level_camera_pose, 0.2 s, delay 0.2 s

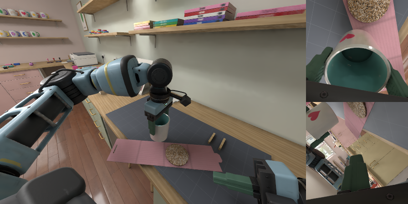R 168 303 120, -84 36 40, 15 87 -47, 0. L 24 290 300, 1 100 1, -60 2 -80, 79. Base. Camera 1264, 0 52 85, 100 0 0
R542576280416536540515587453000 L506573325501600501440502420079 B500500500

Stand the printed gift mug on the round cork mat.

L512573314501600501411501455064
